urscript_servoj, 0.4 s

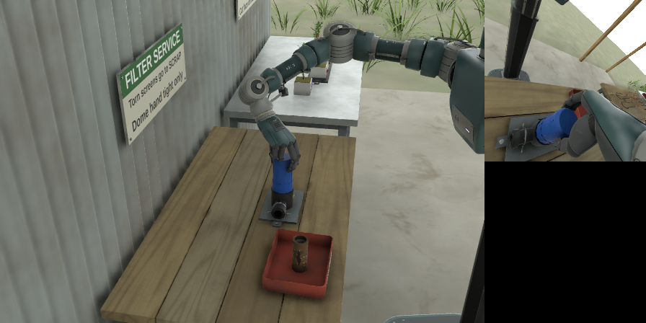R joints 96 30 -112 67 -40 81 77, 555 -88 149, -1 0 -100, -63 77 1, 48, tips 11 14 124, 24 77 125, 7 77 125, -10 43 56, -22 42 51. Torso joints 721. Camera 698 1224 898, -2 -87 -49, -100 3 -2
servoj([1.6721, 0.5159, -1.9488, 1.1662, -0.6983, 1.4118, 1.3492])
rq_move(127)
set_thumb([0.011, 0.014, 0.124])
set_index([0.024, 0.077, 0.125])
set_middle([0.007, 0.077, 0.125])
set_ring([-0.010, 0.043, 0.056])
set_little([-0.022, 0.042, 0.051])
set_torso([0.721])

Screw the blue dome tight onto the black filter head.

servoj([1.6796, 0.5396, -1.9506, 1.1998, -0.6937, 1.3604, 1.4109])
rq_move(166)
set_thumb([0.023, 0.055, 0.112])
set_index([0.021, 0.055, 0.120])
set_middle([0.006, 0.057, 0.119])
set_ring([-0.010, 0.042, 0.056])
